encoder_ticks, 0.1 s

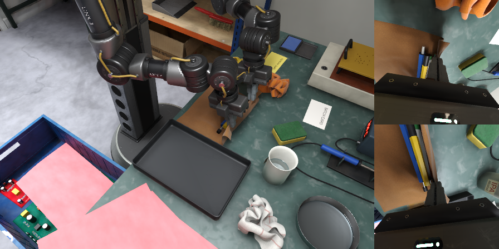R joints 3 -2 -19 97 -3 -88 -68, 456 -113 63, 21 9 -97, 98 -1 21, 2. L joints 19 -1 -29 83 -66 -82 5, 460 33 64, 20 -9 -98, 98 -1 21, 2. Torso joints 866. Base. Camera 637 -634 741, -35 51 -79, 83 56 0
2087,2027,1829,3152,2011,1049,1278,2,2262,2039,1715,2989,1296,1112,2104,2,866,0,0,2048

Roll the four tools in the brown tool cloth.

2085,2031,1822,3161,2013,1048,1283,3,2257,2041,1714,3004,1295,1108,2107,3,866,0,0,2048
